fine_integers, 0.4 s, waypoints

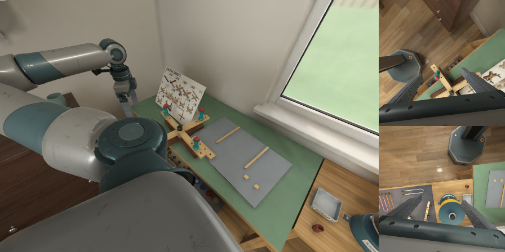R 603 -303 391, 0 0 -100, 0 100 0, 128. L 101 646 277, 0 0 -100, 32 95 0, 125. Base. Head 62 45. Camera 90 73 695, 33 62 -71, 88 -47 0
60346,-30281,39086,3,-31400,5,12800,10068,64629,27709,-5017,-30988,57,12539,0,0,0,10814,7906

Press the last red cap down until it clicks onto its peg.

done
